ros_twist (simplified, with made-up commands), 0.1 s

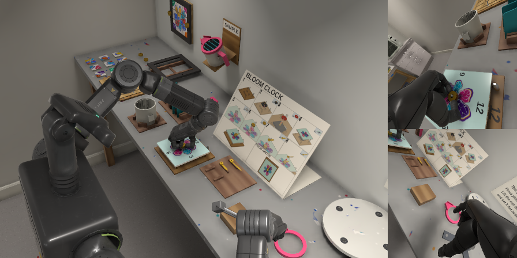R 436 -267 133, 0 0 -100, 91 42 0, 61, tips 15 -5 125, 15 99 125, 6 43 74, -10 41 65, -21 39 59. L 494 260 38, 0 0 -100, 72 -70 0, 11, tips 17 -28 107, 18 -64 108, 7 -44 74, -10 -40 66, -21 -39 60. Base. Camera -8 -670 979, 40 67 -63, 86 -51 0

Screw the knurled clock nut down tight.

right_twist: {linear: {x: 0.000, y: 0.000, z: 0.000}, angular: {x: 0.00, y: 0.00, z: 0.00}}
right_gripper: {position: 0.061}
right_thumb: {thumb_x: 0.000, thumb_y: 0.000, thumb_z: 0.000}
right_index: {index_x: 0.000, index_y: 0.000, index_z: 0.000}
right_middle: {middle_x: 0.000, middle_y: 0.000, middle_z: 0.000}
right_ring: {ring_x: 0.000, ring_y: 0.000, ring_z: 0.000}
right_little: {little_x: 0.000, little_y: 0.000, little_z: 0.000}
left_twist: {linear: {x: -0.002, y: 0.003, z: -0.001}, angular: {x: 0.00, y: 0.00, z: 0.00}}
left_gripper: {position: 0.010}
left_thumb: {thumb_x: 0.001, thumb_y: -0.019, thumb_z: -0.008}
left_index: {index_x: 0.004, index_y: 0.021, index_z: -0.002}
left_middle: {middle_x: 0.000, middle_y: 0.000, middle_z: 0.000}
left_ring: {ring_x: 0.000, ring_y: 0.000, ring_z: 0.000}
left_little: {little_x: 0.000, little_y: 0.000, little_z: 0.000}
cmd_vel: {linear: {x: 0.000, y: 0.000}, angular: {z: 0.00}}
